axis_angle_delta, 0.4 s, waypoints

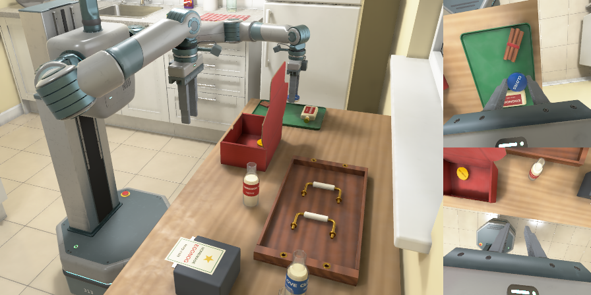R 528 -244 232, 0 1 -100, 0 -100 -1, 40. L 721 373 67, 0 0 -100, 0 100 0, 52. Base. Camera 966 -1162 714, -30 81 -50, 94 34 -1

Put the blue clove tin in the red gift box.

right position: 0.0 0.0 0.0; rotation: 0.99 -0.05 0.13 0.1
left position: -5.4 -13.1 5.0; gripper: 4.6
base: 0.0 0.0 0.0
